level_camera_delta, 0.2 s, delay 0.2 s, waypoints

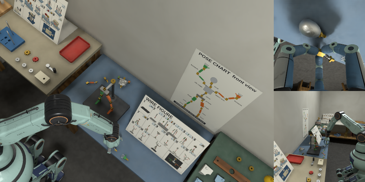R -8 1503 388, 0 100 0, 76 0 -65, 10, tips 0 -11 131, 13 6 133, -13 6 132. Base. Camera 2192, 8 89 44, 100 -9 0

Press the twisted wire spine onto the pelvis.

R498455523514517500490t500504498i486495489m514495490 B500500500
